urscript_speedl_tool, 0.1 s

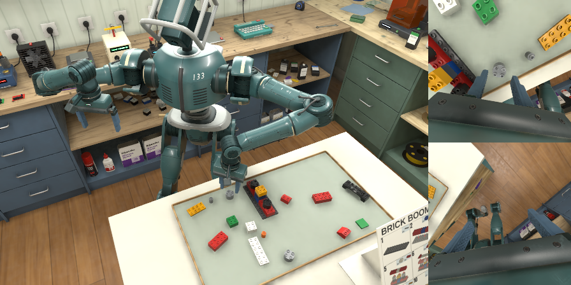R -397 672 807, 0 100 0, -98 0 18, 110. L 42 899 715, 0 100 1, -93 0 37, 47. Base. Camera 958, -1 68 73, 100 2 0

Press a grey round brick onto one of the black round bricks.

speedl(in_tool([0.000, 0.000, 0.000, 0.00, 0.00, 0.00]), a=5) # right
rq_move(0) # right
speedl(in_tool([-0.001, 0.000, 0.074, 0.00, 0.00, 0.00]), a=5) # left
rq_move(147) # left
set_base([0.000, 0.000, 0.00])
